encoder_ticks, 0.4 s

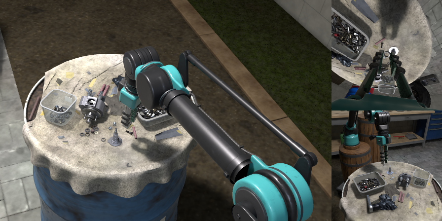R joints -51 39 97 0 79 -29, 733 599 103, 13 15 -98, -98 19 -10, 19. Camera -99 260 1009, 70 19 -69, 36 -93 11
1470,2496,3154,2043,2944,1720,19

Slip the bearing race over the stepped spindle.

1446,2497,3166,2042,2917,1329,13
